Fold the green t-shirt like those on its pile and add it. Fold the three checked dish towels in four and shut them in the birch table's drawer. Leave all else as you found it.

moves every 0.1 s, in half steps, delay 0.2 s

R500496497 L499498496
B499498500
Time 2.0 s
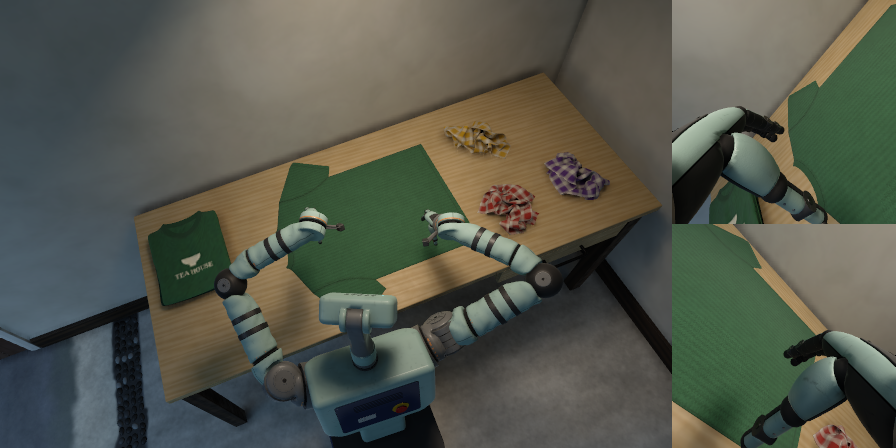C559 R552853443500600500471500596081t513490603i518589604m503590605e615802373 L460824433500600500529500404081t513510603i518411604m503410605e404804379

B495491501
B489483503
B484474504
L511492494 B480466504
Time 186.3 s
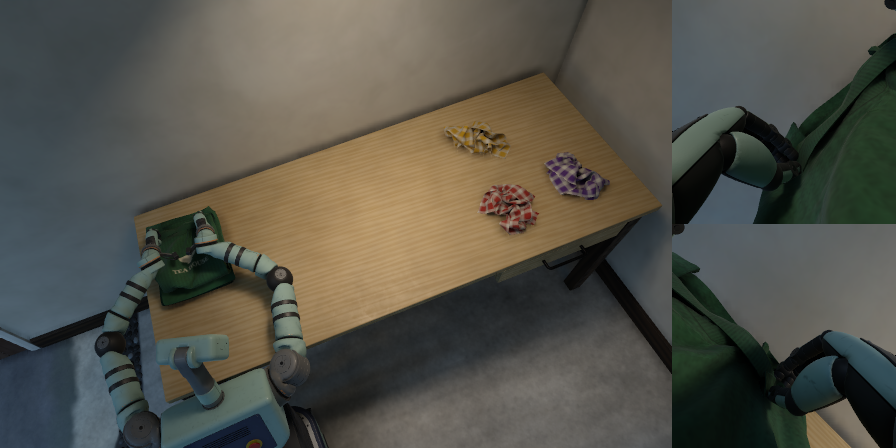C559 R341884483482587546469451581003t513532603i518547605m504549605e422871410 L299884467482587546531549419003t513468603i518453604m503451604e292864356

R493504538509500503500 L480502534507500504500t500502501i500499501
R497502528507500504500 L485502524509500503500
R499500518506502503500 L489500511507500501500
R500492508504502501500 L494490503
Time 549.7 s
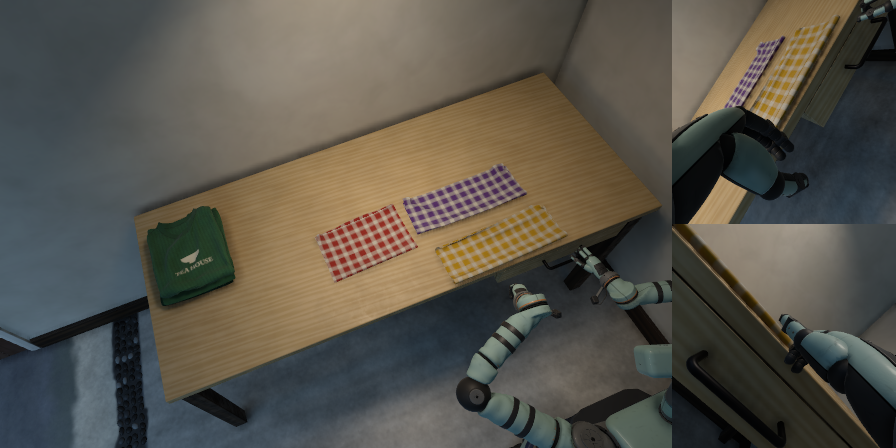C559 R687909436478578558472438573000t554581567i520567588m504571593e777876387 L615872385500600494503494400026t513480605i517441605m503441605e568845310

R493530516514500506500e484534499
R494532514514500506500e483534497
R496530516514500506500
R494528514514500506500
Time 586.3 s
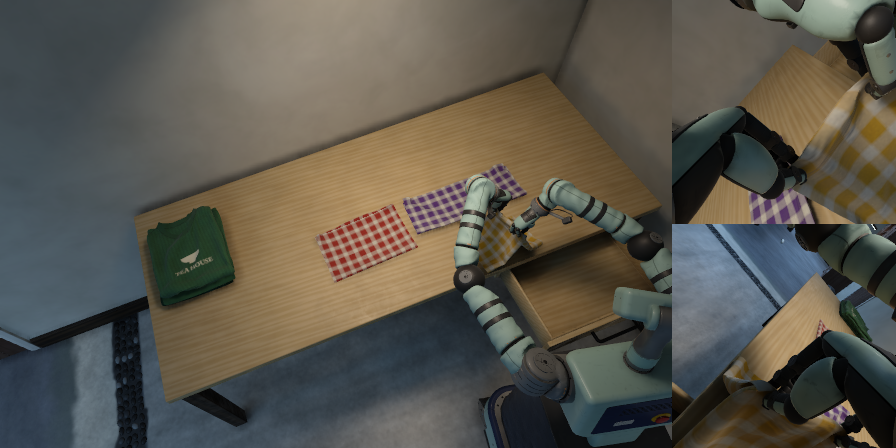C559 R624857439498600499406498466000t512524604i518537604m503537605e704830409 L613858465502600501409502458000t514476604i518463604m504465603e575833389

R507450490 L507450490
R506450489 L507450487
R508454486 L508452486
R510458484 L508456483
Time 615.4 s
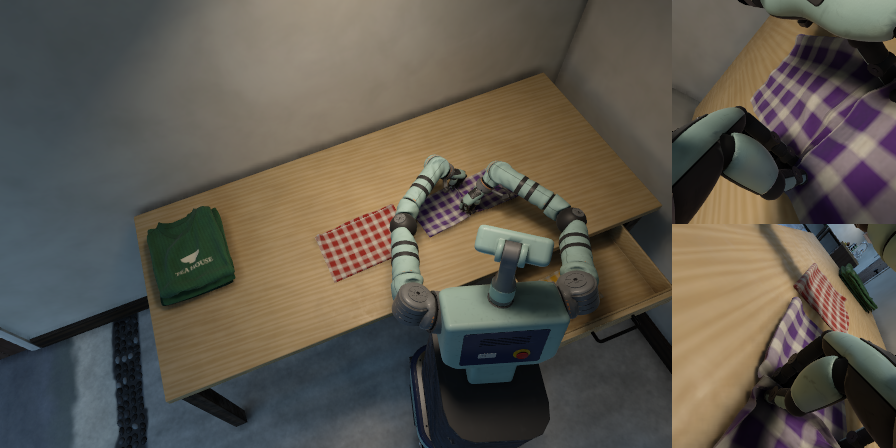C559 R595897488499600500406499466000t513529604i518541605m505542605e667855446 L588897516502600500409502459000t514477604i517464603m504464604e530849445

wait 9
R501494499 L499494496
R506486500 L499486496
R506478500 L497476497
R504472499 L499470496
R504470499 L500470494
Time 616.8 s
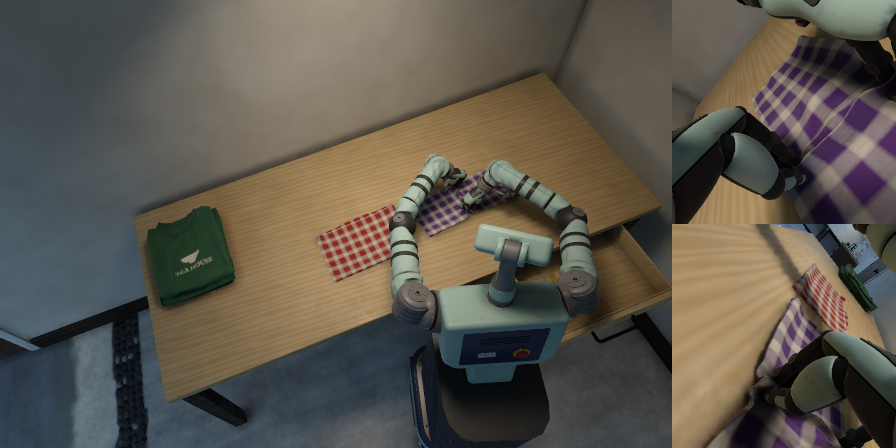C559 R596895488499600499406499466000t513529604i518541605m505542605e668854446 L588895516502600500409502459000t514477604i517464603m504464604e529848445

R504470499 L500470494
R503470500 L499468496
R501468499 L497466497
R501466499 L499466496
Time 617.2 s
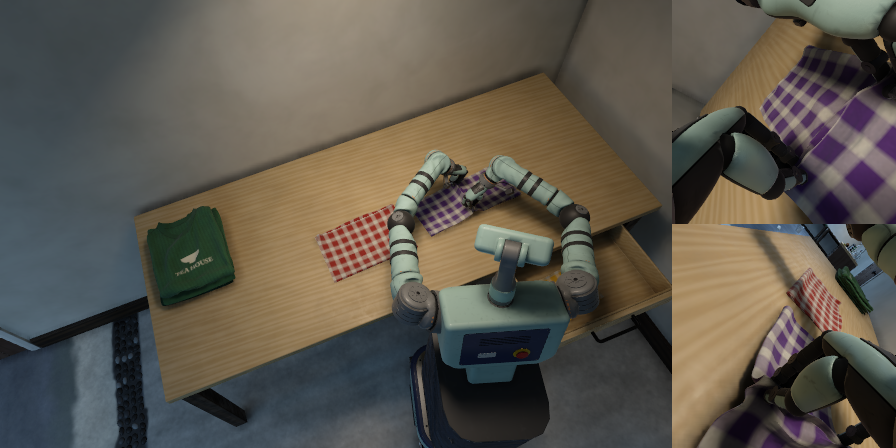C559 R597889488499600499406499466000t513529604i518541605m505542605e669850447 L588889516502600501409502459001t514477604i517464603m504464604e528845445

R501466499 L500466494e503478503
R500464497 L499464496
R500462497 L497462497
R500460497 L499458496
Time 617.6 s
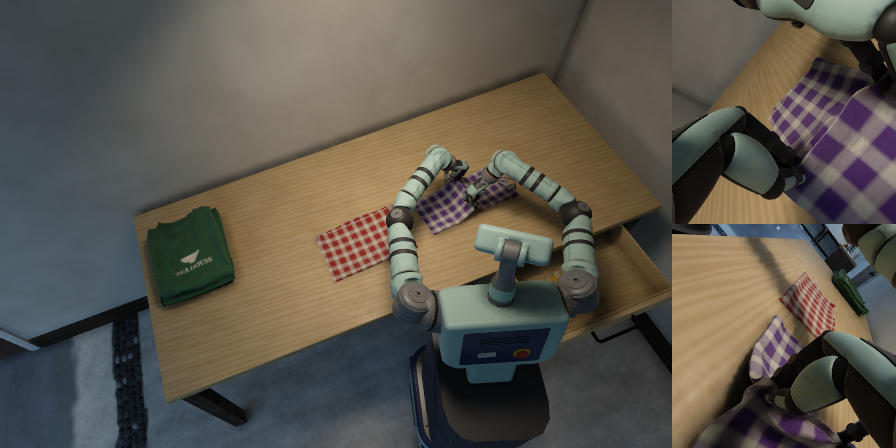C559 R597882489499600499406499466000t513529604i518541605m505542605e669846448 L588882516502600500409502459000t514477604i517464603m504464604e527841446

R499456496 L499456493
R500452494 L499450493
R500448494 L499448493
R500446494 L500446492
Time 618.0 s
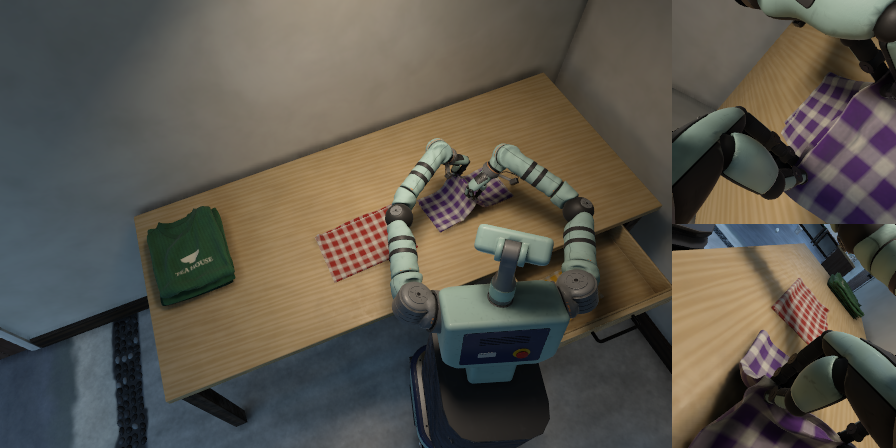C559 R597871488499600499406499466000t513529604i518541605m505542605e669841448 L588871516502600500409502459000t514477604i517464603m504464604e526836446

R500446492 L499446490
R500446492 L499446490
R500448492 L499448490
R499450490e496468501 L497450489
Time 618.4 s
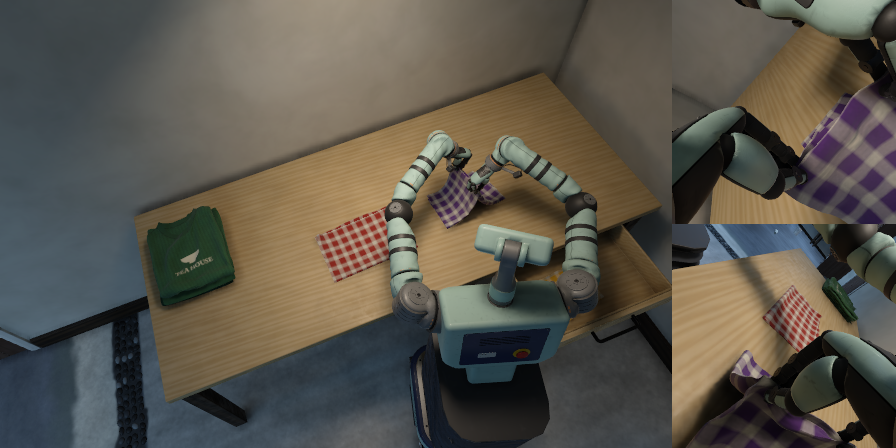C559 R597861487499600499406499466000t513529604i518541605m505542605e669835449 L588861515502600500409502459000t514477604i517464603m504464604e526830446

R499454490 L497454489
R498456487 L497454486
R498456484 L497454483
R496454482 L497454480
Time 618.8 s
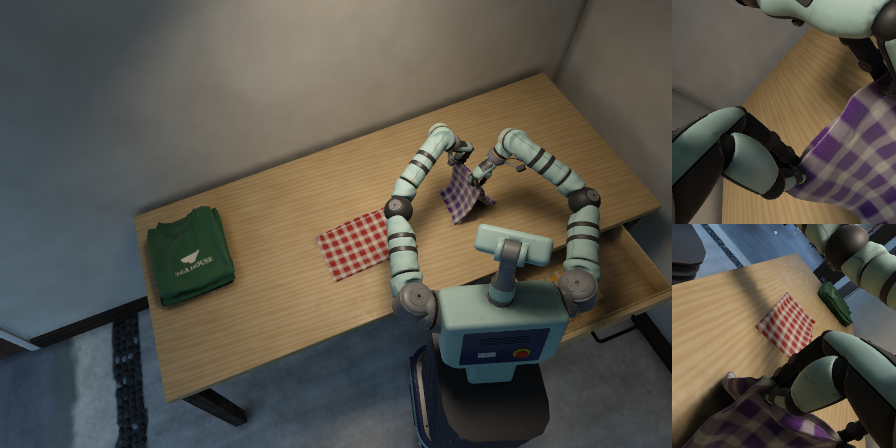C559 R597851485499600499406499466000t513529604i518541605m505542605e669828449 L588851513502600501409502459000t514477604i517464603m504464604e525825446

R496456479 L494456477
R494460475 L494460475e489478494
R493464473 L493464473
R493472473 L491474472
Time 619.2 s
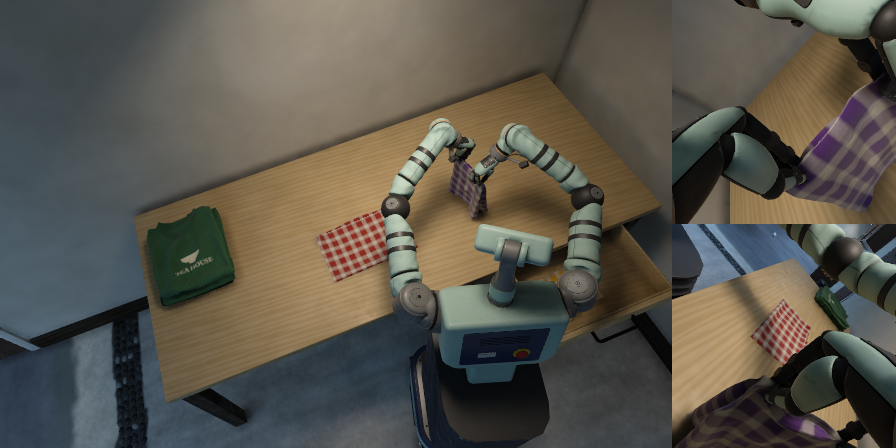C559 R596842481499600499406499466000t513529604i518541605m505542605e670823448 L587842509502600501409502459000t514477604i517464603m504464604e522820445

R491484472 L490484470
R488492472 L490490470500502500500
R486496469500502500500 L487496470
R483496466 L483498466500504500500
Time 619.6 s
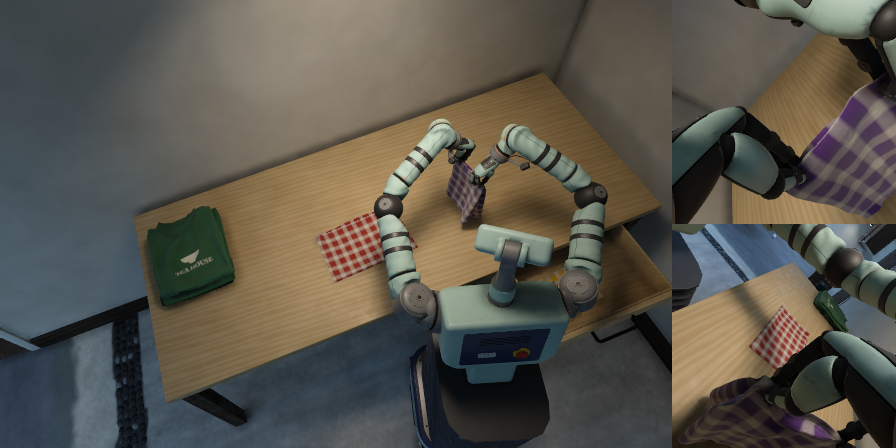C559 R594838476499600500406499466000t513529604i518541605m505542605e671821447 L585838503502600501408502460000t514477604i517464603m504464604e516819444

R477496463499502501500 L480496463
R474498461499504501500 L476496462
R471498458 L473498459500502500500
R469498458500502500500 L470498456500504500500
